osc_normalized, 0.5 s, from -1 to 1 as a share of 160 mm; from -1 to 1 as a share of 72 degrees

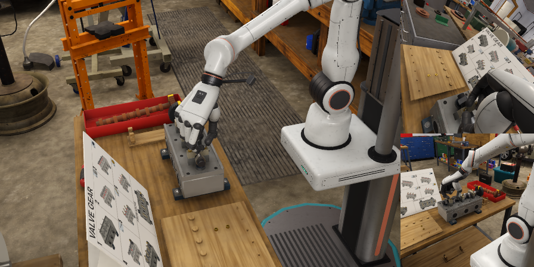R 518 86 152, 0 -1 -100, 78 62 0, 2, tips 24 49 155, 25 84 156, 9 61 105, -14 57 93, -30 56 84. Base. Camera 758 1172 958, -17 -81 -56, -97 24 -5

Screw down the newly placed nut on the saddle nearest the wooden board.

[0.002, 0.013, -0.006, -0.006, 0.004, 0.607, 0.97, 0.000, 0.000, 0.000, 0.000, 0.000, 0.000, 0.000, 0.000, 0.000, 0.000, 0.000, 0.000, 0.000, 0.000, 0.000, 0.000, 0.000, 0.000]
